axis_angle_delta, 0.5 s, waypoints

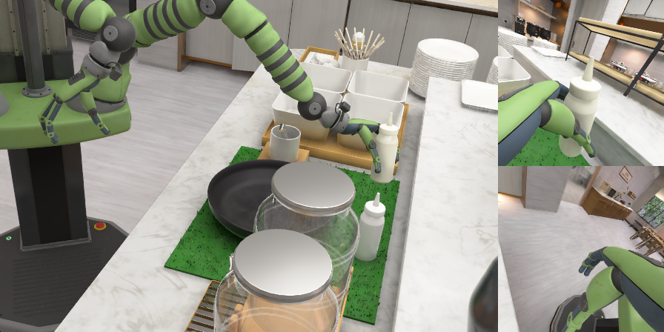R 510 98 290, -1 4 -100, 2 -100 -4, 102, tips 15 -18 143, 23 98 144, 7 99 144. L 597 879 169, 71 34 -62, 37 -92 -9, 56, tips 14 -4 147, 23 -72 144, 5 -78 146. Camera 1776 45 1013, -79 30 -54, 31 95 7

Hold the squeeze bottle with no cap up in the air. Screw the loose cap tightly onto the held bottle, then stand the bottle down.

right position: 0.0 0.0 0.0; rotation: -0.43 0.89 -0.15 0.1; gripper: 10.2; thumb: 0.0 0.1 0.0; index: 0.0 0.0 0.0; middle: 0.0 0.0 0.0
left position: 0.8 1.9 -9.6; rotation: 0.06 0.00 1.00 12.1; gripper: 4.0; thumb: 0.1 -2.4 0.2; index: -0.2 1.9 -0.6; middle: 0.0 1.2 -0.3
